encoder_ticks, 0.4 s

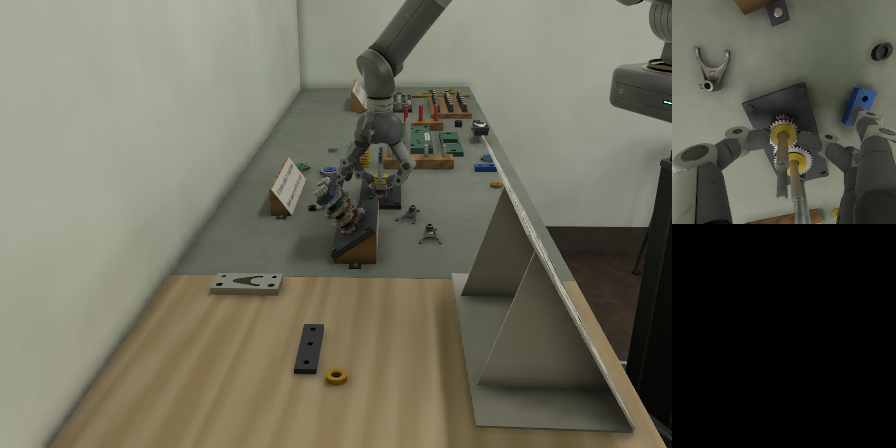R joints 14 60 -29 88 25 49 -28, 561 -343 49, 0 0 -100, 71 -70 0, 32, tips 0 -30 158, 30 95 176, 0 26 160, -30 100 175. Torso joints 867. Base. Camera 1105 1016 552, -28 -88 -38, -95 31 -3
2210,2731,1718,3047,2337,2608,1725,32,0,-30,158,30,95,176,0,26,160,-30,100,175,867,0,0,2048

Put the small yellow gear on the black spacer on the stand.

2207,2719,1715,3054,2331,2613,1725,34,0,-32,158,30,95,177,0,28,160,-30,99,175,867,0,0,2048
